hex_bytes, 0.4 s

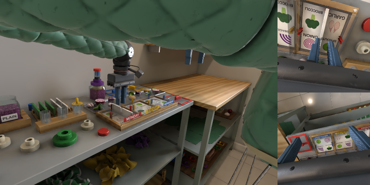R 239 55 686, 0 100 0, -69 0 -73, 110. L -64 240 652, 0 100 0, -69 0 -72, 18. Base. Camera 1164, 2 29 96, 100 -6 0

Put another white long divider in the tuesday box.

7FC804801800800800000476A7675080480581FD69800800800
